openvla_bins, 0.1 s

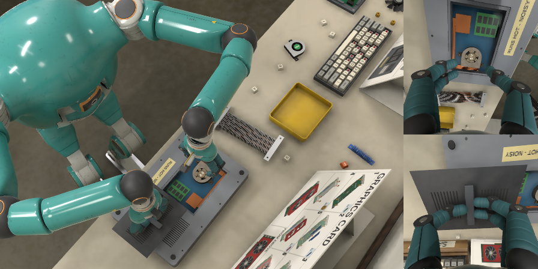R -130 216 1273, 3 45 89, 62 -71 33, 8, tips 0 -14 129, 12 12 130, -12 11 130. L 1 78 1332, 4 44 89, -83 -48 28, 49, tips 0 36 145, 12 -31 146, -12 -31 146. Base. Camera 2123, -3 -44 -90

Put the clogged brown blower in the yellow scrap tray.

128 128 128 128 128 128 0 128 128 128 128 128 128 128 128 128 128 132 133 127 131 131 122 128 128 128 128 128 128 128 128 128 128 128 128
